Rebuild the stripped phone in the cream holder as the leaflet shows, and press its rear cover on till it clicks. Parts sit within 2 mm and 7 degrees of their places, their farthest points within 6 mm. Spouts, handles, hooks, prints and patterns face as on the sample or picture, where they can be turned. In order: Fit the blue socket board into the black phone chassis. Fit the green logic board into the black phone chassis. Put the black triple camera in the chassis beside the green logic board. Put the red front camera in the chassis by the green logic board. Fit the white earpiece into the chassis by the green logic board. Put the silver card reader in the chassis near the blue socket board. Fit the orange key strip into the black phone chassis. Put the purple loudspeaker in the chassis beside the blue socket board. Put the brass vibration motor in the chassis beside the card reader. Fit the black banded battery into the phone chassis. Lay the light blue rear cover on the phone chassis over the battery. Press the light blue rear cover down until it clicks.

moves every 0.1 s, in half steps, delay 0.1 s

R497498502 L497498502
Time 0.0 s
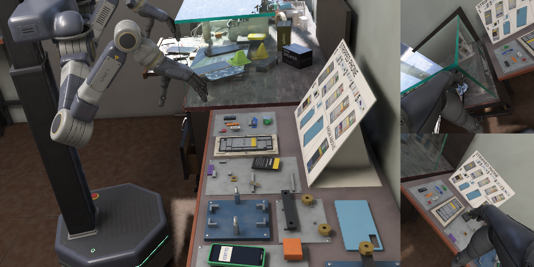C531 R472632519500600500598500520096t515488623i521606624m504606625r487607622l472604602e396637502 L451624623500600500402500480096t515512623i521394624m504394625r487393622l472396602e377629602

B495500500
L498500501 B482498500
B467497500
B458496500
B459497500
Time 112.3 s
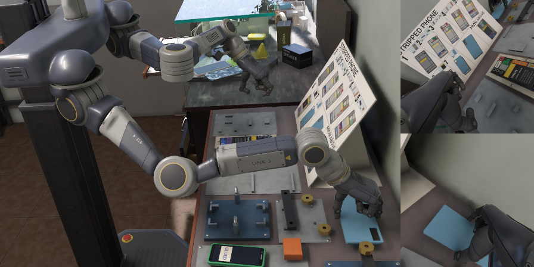C531 R573680443500600500600500490052t515500624i515591625m506544571r490540563l479540557e470642443 L528664575500600500414500551027t516483606i516424608m506457574r490460566l479461560e470607526

R423484539501474502500e450536475
R413492545501462502500
R407498552501458502500
R407500559500456500500
R411500565500454500500
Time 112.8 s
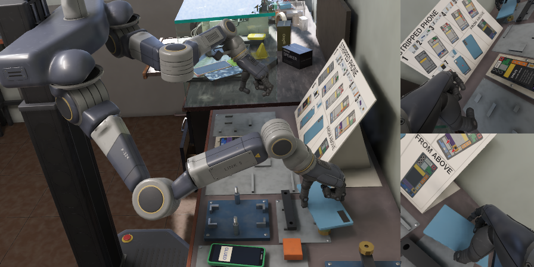C531 R552676454500600500599500517052t515500624i515591625m506544571r490540563l479540557e456653438 L528664575500600500414500551027t516483606i516424608m506457574r490460566l479461560e470607526

R416500572501454502500
R422500578501454502500e470520505
R428500583501454502500e479514504
R437500589501454502500
R444500594501456502500
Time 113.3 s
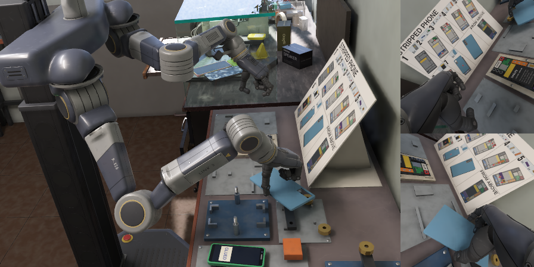C531 R530676473501600500583500556052t515500624i515591625m506544571r490540563l479540557e445661439 L528664575500600500414500551027t516483606i516424608m506457574r490460566l479461560e470607526

R452500598501456502500
R460500603501454502500
R468500605500456500500
R474498603500458500500e543484517
R484498599500458500500e551478519
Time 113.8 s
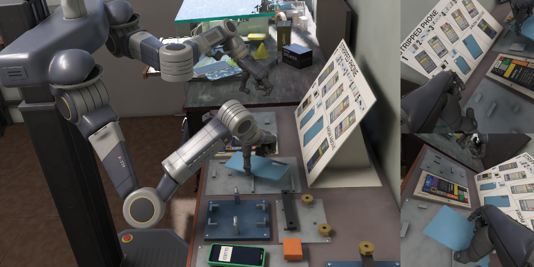C531 R518676500500600500552500586052t515500624i515591625m506544571r490540563l479540557e449662444 L528664575500600500414500551027t516483606i516424608m506457574r490460566l479461560e470607526

R492500594502460499500e556478528
R498500588503466501500
R498498578502470499500
R496500567502478499500
R498502559500484500500
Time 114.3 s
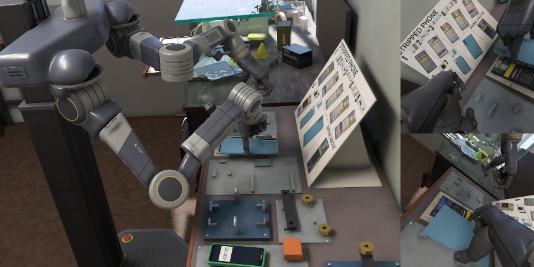C531 R516676525500600500518500598052t515500624i515591625m506544571r490540563l479540557e463656452 L529664575500600500414500551027t516483606i516424608m506457574r490460566l479461560e470607526

R496506548500490500500
R494510538
R492516524502498499500
R491514515
R493508507
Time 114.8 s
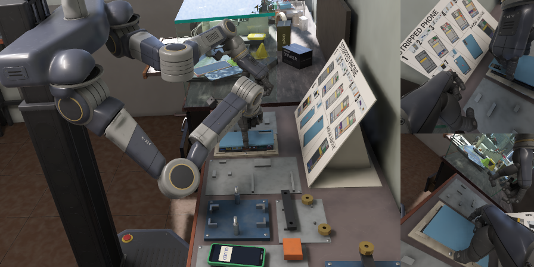C531 R515679538500600500509500600052t515500624i515591625m506544571r490540563l479540557e468655458 L528664575500600500414500551027t516483606i516424608m506457574r490460566l479461560e470607526

R497502502
hold
hold
R499506498499502503500
R499512498500502507500
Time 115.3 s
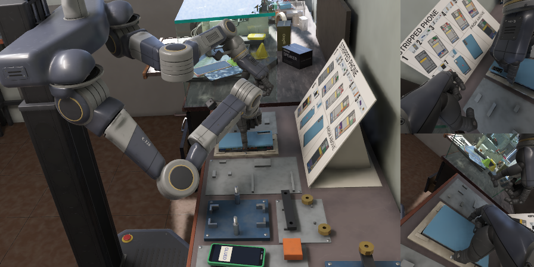C531 R515680538500600501509499600052t515500624i515591625m506544571r490540563l479540557e467656459 L528664575500600500414500551027t516483606i516424608m506457574r490460566l479461560e470607526

R499510498
R500506500
hold
R497500499
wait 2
R498498501498498501500
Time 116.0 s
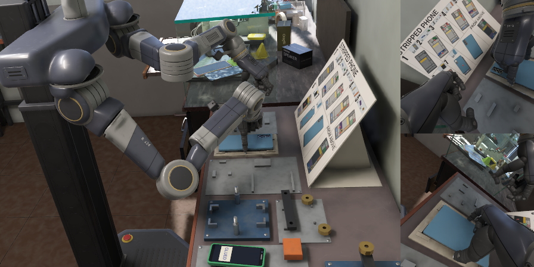C531 R515682538497600501510499599052t515501624i515592625m506544571r490540563l479540557e467656459 L528664575500600500414500551027t516483606i516424608m506457574r490460566l479461560e470607526

Rt499503500i501496500
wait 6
R497500499
hold
hold
Ri500497500
Rt500501500i500499500
Rt500499500i500501500
R498498501t500498500i500502500
Rt500496500i500503500
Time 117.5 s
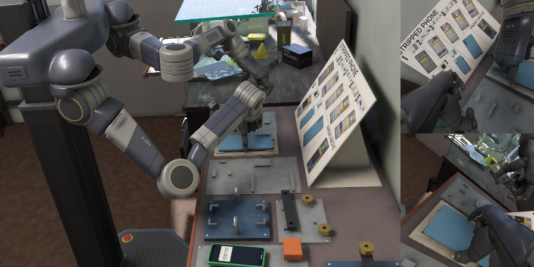C531 R515682538497600500509500600054t514499624i515593625m506544571r490540563l479540557e467656459 L528664575500600500414500551027t516483606i516424608m506457574r490460566l479461560e470607526

Ri500503500
Rt501500500m500500502r500500501l500500501
Rr500500502l500500502
Rm500500503r500500502
Rr500500502
Rl500499501
Ri500499501
hold
R498496501
R498486508
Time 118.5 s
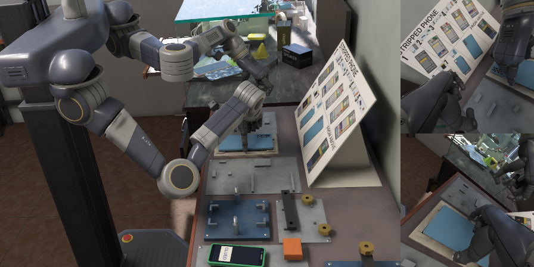C531 R515682538497600500509500600056t515498624i515596626m506544574r490540566l478539559e467656459 L528664575500600500414500551027t516483606i516424608m506457574r490460566l479461560e470607526

R499478520
R502484539499500496500e523482516
R505496554501500494500
R504506546
R501512531501500497500
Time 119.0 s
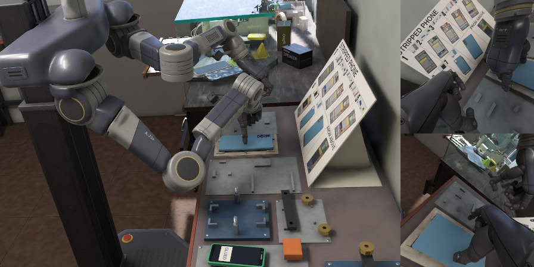C531 R516679546499600500509500600056t515498624i515595626m506544574r490540566l478539559e472653463 L528664575500600500414500551027t516483606i516424608m506457574r490460566l479461560e470607526

R500516514
R498516504
R499520498
R498526497
R499530496
